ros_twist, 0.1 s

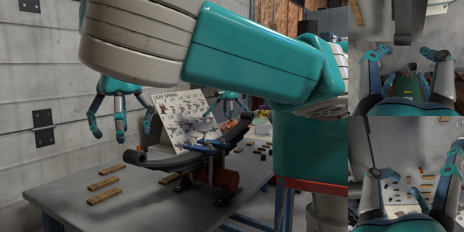R 387 -274 180, 0 1 -100, 57 -82 -1, 33, tips 0 -23 111, 96 0 109, 0 23 111, -96 0 109. L 376 367 262, -1 -1 -100, -78 -63 1, 77, tips 0 45 123, 45 0 123, 0 -45 123, -45 0 123. Base. Camera 18 755 381, 51 -84 -17, -86 -52 -3

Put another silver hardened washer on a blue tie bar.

right_twist: {linear: {x: 0.019, y: -0.113, z: -0.253}, angular: {x: 0.02, y: 0.03, z: -0.08}}
right_gripper: {position: 0.032}
right_thumb: {thumb_x: 0.000, thumb_y: 0.000, thumb_z: 0.000}
right_index: {index_x: 0.000, index_y: 0.000, index_z: 0.000}
right_middle: {middle_x: 0.000, middle_y: 0.000, middle_z: 0.000}
right_ring: {ring_x: 0.000, ring_y: 0.000, ring_z: 0.000}
left_twist: {linear: {x: 0.000, y: 0.000, z: 0.000}, angular: {x: 0.00, y: 0.00, z: 0.00}}
left_gripper: {position: 0.077}
left_thumb: {thumb_x: 0.000, thumb_y: 0.000, thumb_z: 0.000}
left_index: {index_x: 0.000, index_y: 0.000, index_z: 0.000}
left_middle: {middle_x: 0.000, middle_y: 0.000, middle_z: 0.000}
left_ring: {ring_x: 0.000, ring_y: 0.000, ring_z: 0.000}
cmd_vel: {linear: {x: 0.000, y: 0.000}, angular: {z: 0.00}}
